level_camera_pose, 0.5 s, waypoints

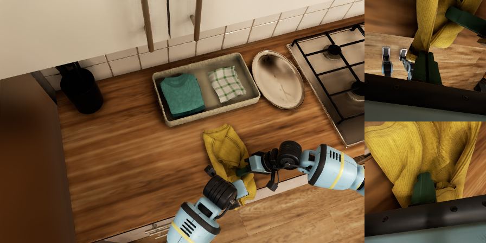R 216 1017 265, -61 79 -7, -79 -61 -8, 0. L 179 963 175, 35 93 13, 87 -37 32, 2. Base. Camera 1944, 0 91 42, 100 -1 0
R554754316439579493421439492000 L545741294535593513587463532002 B500500500

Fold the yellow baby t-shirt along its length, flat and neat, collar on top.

R554755316439579493421439492000 L551744295534593516584463540000
